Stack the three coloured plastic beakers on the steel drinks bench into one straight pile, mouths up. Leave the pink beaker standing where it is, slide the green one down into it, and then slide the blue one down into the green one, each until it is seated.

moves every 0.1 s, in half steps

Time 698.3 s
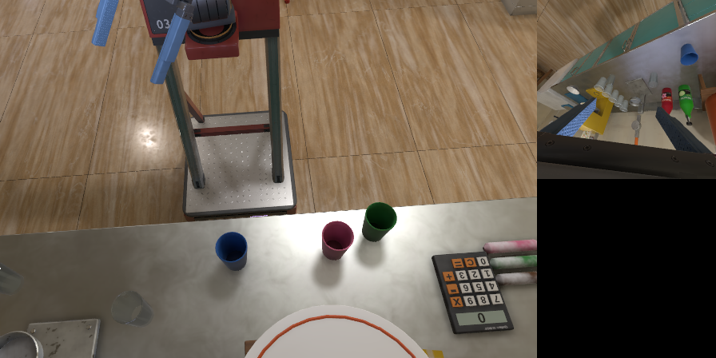C560 R434618376454572448582512444128e443563516

R500500500500500500468
R516512498500506494500
R543530493499518485500
R568548485498528478500
R583558485498534471500
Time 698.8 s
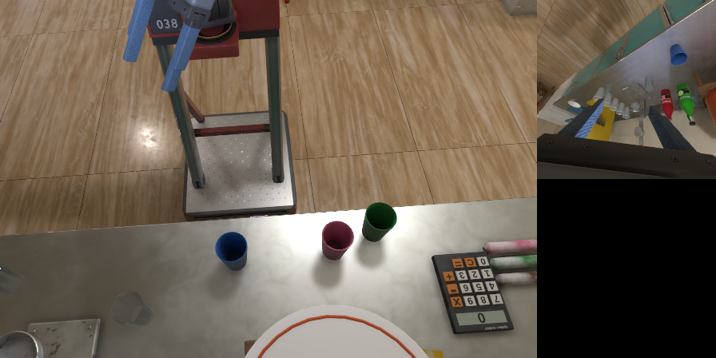C560 R444626374456577454574502432096e444562509

R590564483498536467500
R593564482498536467500
R593564482500536468500
R595564483500536468500
R595564483498536467500
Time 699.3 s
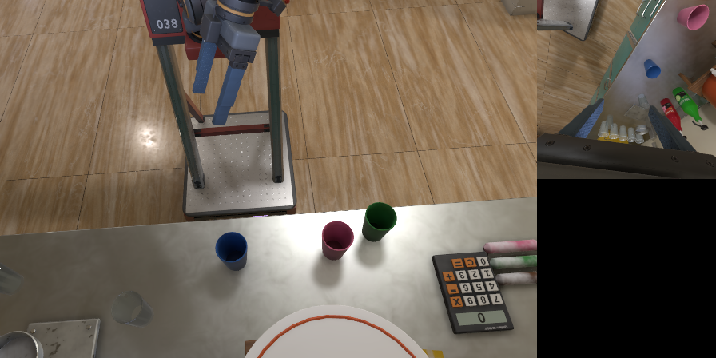C560 R470643370466588466544483412096e450561491

R593562482498536467500
R593562482498536467500
R593564480498536467500
R595560481498536467500
R595560481498536467500
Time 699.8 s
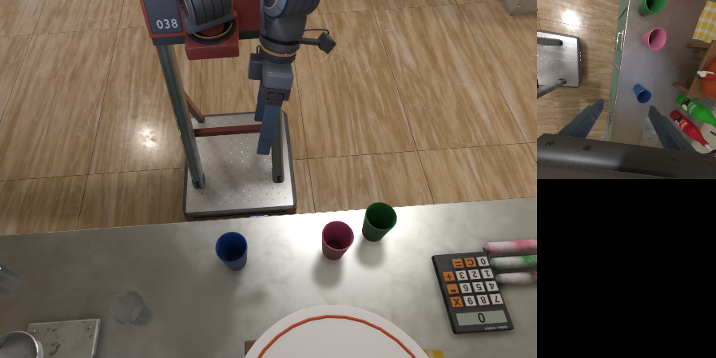C560 R492658365481594473509475404096e458563475

R595560481496536466500
R596562479496536466500
R594560478498536467500
R596560479498536467500
R597558477496536466500
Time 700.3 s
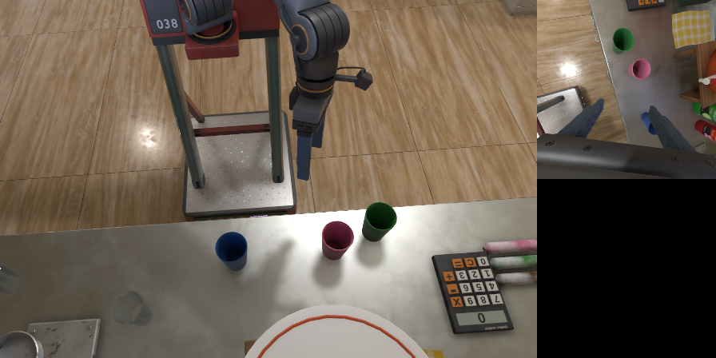C560 R520676360502597474464477410096e467568463

R595558477496536466500
R595558477496536466500
R595558477498536467500
R595558477498536467500
R593558476496536466500
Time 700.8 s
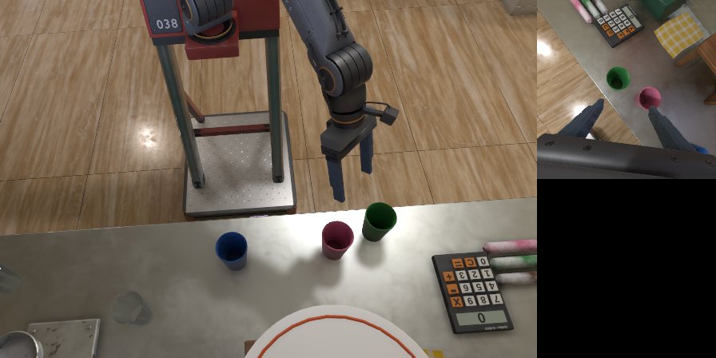C560 R545692354520593469431490428096e477574453

R581548478496530471500
R562536483496524477500
R537520488497514486500
R515506495498504493500
R503498499499500497500
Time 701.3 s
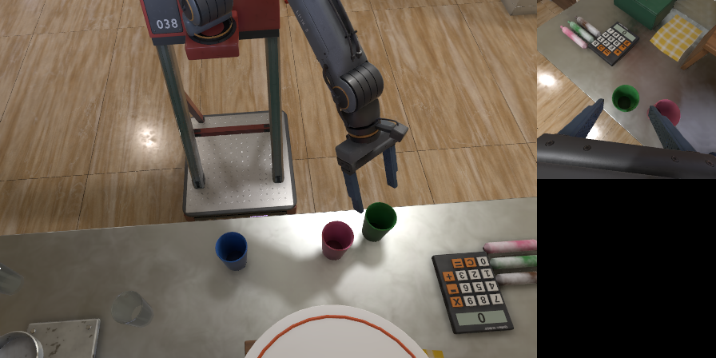C560 R557699351527589464420500440096e484579448

hold
R500500500
hold
hold
R509526488
R518552477500500500495
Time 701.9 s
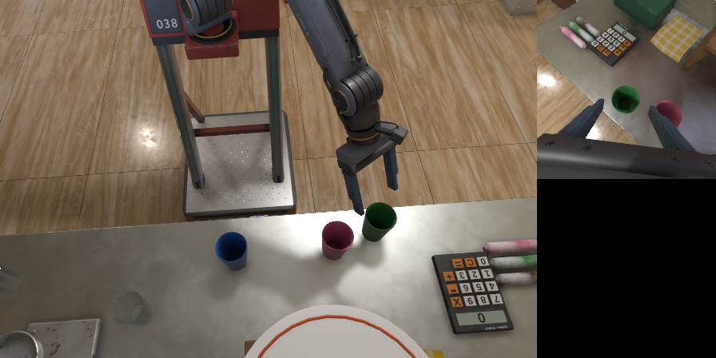C560 R558703349528589463420500440096e484580447

R521564474
R519552477
R516546480
R513538484500500500495
R506522490
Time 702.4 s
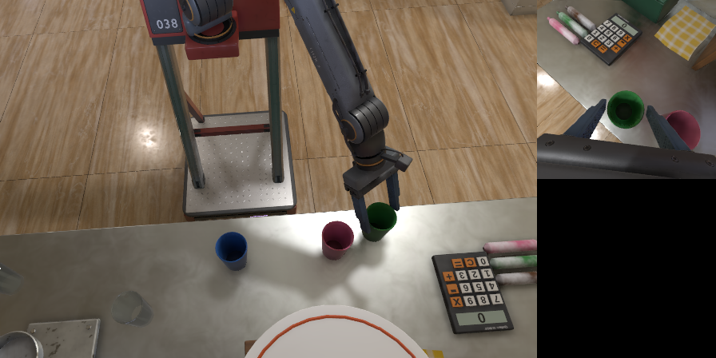C560 R562716344527589464420500440086e491588438

R501508496498500499495
hold
R500500500500500500495
hold
R500498500500500500495
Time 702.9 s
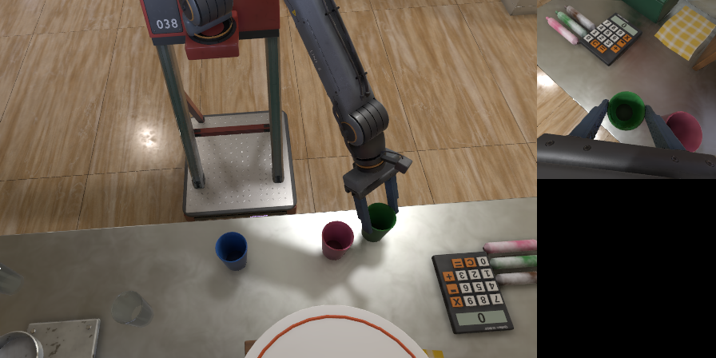C560 R563716343527589463420500440075e492589438

hold
hold
hold
R496470499500502500495
R491438496500504500500
R487414495500506500500
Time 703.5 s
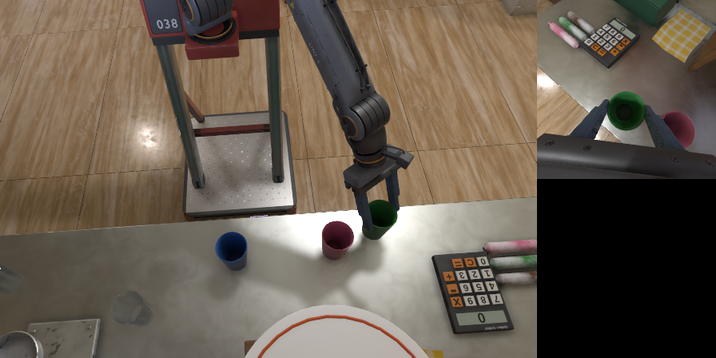C560 R562709343527589463419500441075e490586440

R483406494500508500500
R476402491500508500500
R465408484500508500500
R445426475500510500500
R427446467500510500500
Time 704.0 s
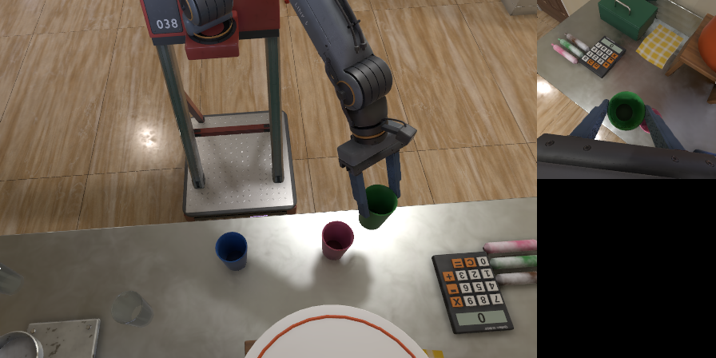C560 R555687340525589461416500446075e481578447

R418476462502510501500
R420500463500508500500
R442522473
R467530485499504502500
R488522493
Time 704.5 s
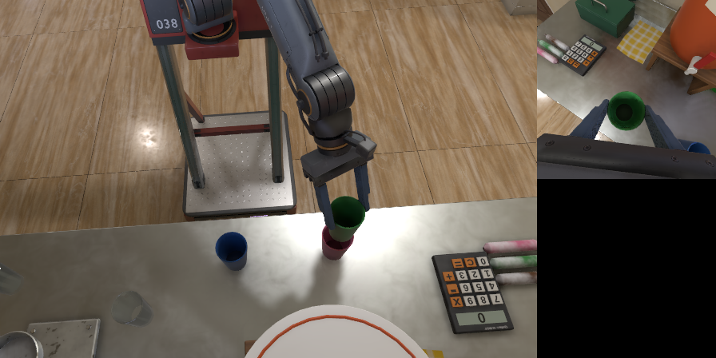C560 R537686332522589460412500452075e475578445

R496508499
hold
hold
R500520500
R499542497
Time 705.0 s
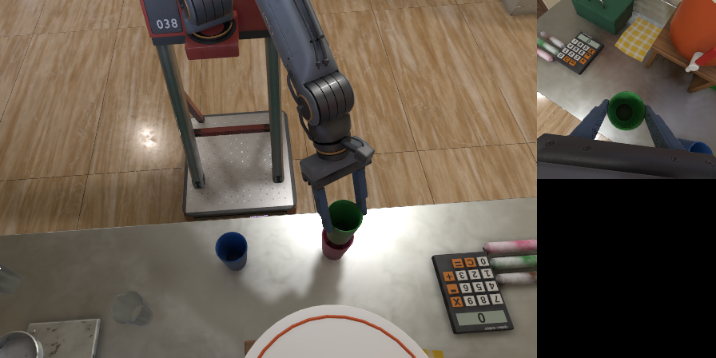C560 R536690331521589460412500453075e476578444

R499558497
R500558500
R500548500
R500538500
R500526500
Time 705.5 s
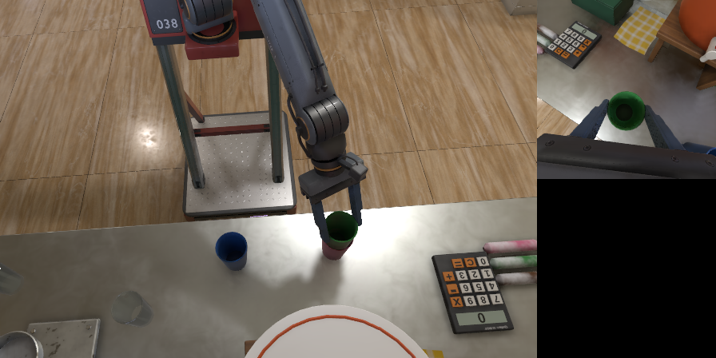C560 R536703331521589459412500453075e478582439

R500520500
R500512500
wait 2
R500504500500500500514
R500502500
hold
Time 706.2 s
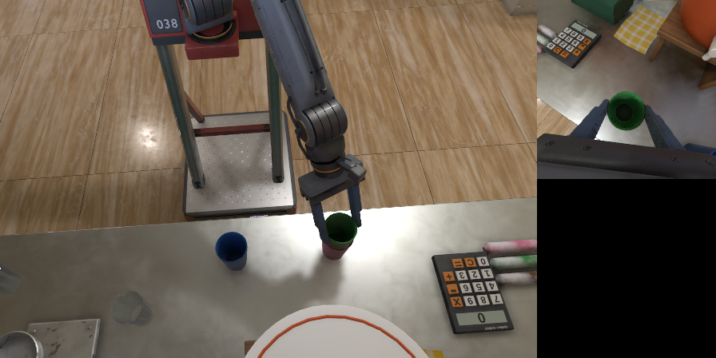C560 R536704331522589459412500453080e479583438

R500500500
hold
hold
hold
hold
R492472514500504500500
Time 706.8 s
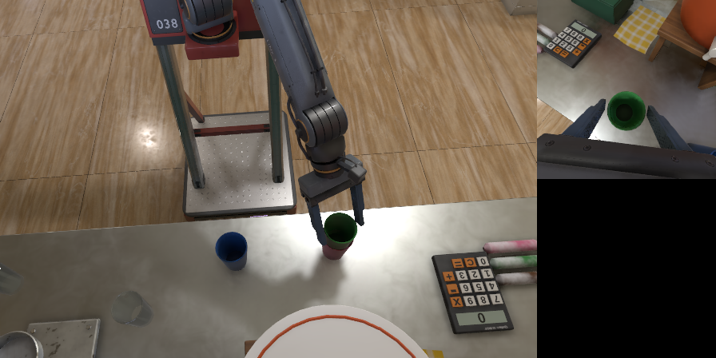C560 R536704331521589459412500453089e479583438

R479444526502508501507
R453436527502512501500
R427456517502516501500
R405484506500518500500
R395508494500516500500
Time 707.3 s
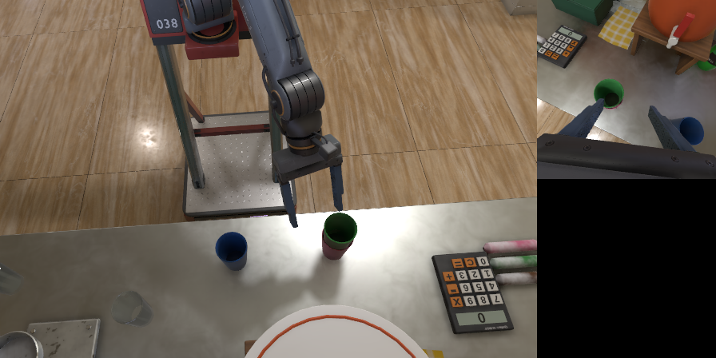C560 R518693336516589457406500465096e471574448

R391522488502514501500
R392520486502514501500
R392522486502514501500
R389522487500516500500
R390522485500516500500
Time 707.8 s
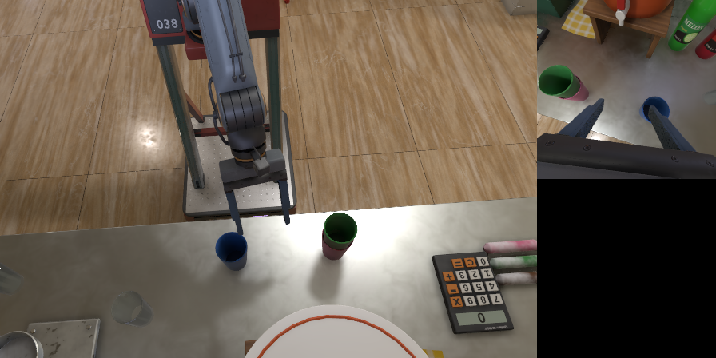C560 R489699332511589456403501478096e461573447

R395520487499514502500
R414518490501512503500
R438512495501508503500
R465508495
R488502498500502500500
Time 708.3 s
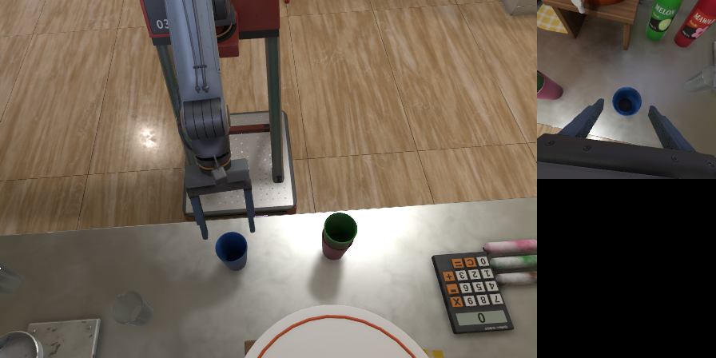C560 R472703330507589456401500485096e455574445

hold
hold
R501520492499498502500
R503540482499498502495
R504546478
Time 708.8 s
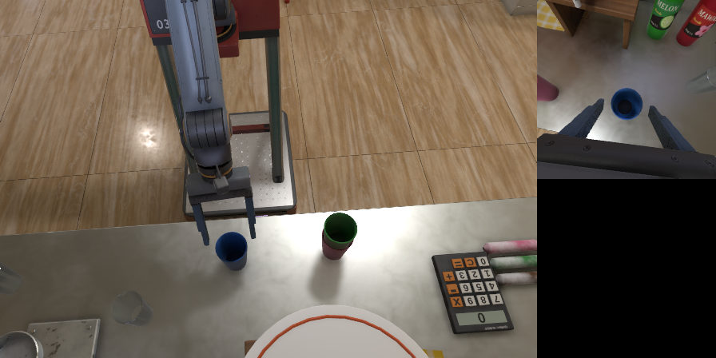C560 R472707328507590456401500484096e456576441

R503540480
R503536482
R501532485
R501518492498500499495
hold
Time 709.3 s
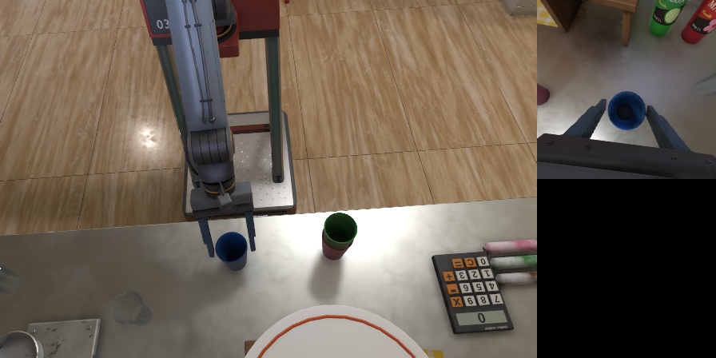C560 R473716324507589455401500484086e457581434

R500500500500500500495
hold
R500500500500500500495
hold
R500500500500500500495
